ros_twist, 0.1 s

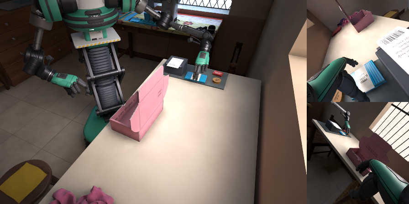R 435 -188 125, 9 24 -97, 41 88 25, 60, tips 15 9 125, 24 84 126, 6 85 126, -10 41 67, -22 40 60. L 425 511 45, 0 1 -100, -70 72 1, 96, tips 15 13 123, 24 -106 124, 6 -107 125, -10 -41 66, -22 -40 59. Base. Camera 1226 -164 697, -68 32 -66, 42 91 0

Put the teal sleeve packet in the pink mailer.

right_twist: {linear: {x: 0.000, y: 0.000, z: 0.000}, angular: {x: 0.00, y: 0.00, z: 0.00}}
right_gripper: {position: 0.061}
right_thumb: {thumb_x: 0.000, thumb_y: 0.000, thumb_z: 0.000}
right_index: {index_x: 0.000, index_y: 0.000, index_z: 0.000}
right_middle: {middle_x: 0.000, middle_y: 0.000, middle_z: 0.000}
right_ring: {ring_x: 0.000, ring_y: 0.000, ring_z: 0.000}
right_little: {little_x: 0.000, little_y: 0.000, little_z: 0.000}
left_twist: {linear: {x: 0.008, y: -0.005, z: -0.097}, angular: {x: 0.00, y: 0.00, z: 0.00}}
left_gripper: {position: 0.096}
left_thumb: {thumb_x: 0.000, thumb_y: 0.000, thumb_z: 0.000}
left_index: {index_x: 0.000, index_y: 0.000, index_z: 0.000}
left_middle: {middle_x: 0.000, middle_y: 0.000, middle_z: 0.000}
left_ring: {ring_x: 0.000, ring_y: 0.000, ring_z: 0.000}
left_little: {little_x: 0.000, little_y: 0.000, little_z: 0.000}
cmd_vel: {linear: {x: 0.000, y: 0.000}, angular: {z: 0.00}}
